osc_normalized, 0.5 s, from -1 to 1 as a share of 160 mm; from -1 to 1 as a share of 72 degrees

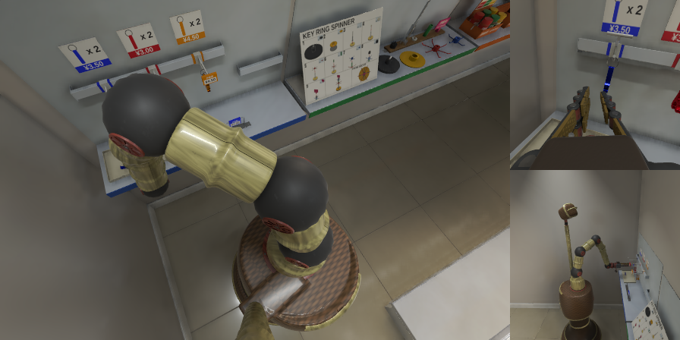R 698 224 176, 100 -2 -9, 0 -98 21, 22. Base. Camera 27 157 826, 36 -28 -89, -61 -79 1

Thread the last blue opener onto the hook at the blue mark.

[-0.014, 0.243, -0.338, -0.244, 0.337, 0.310, 0.66, 0.000, 0.000, 0.000]
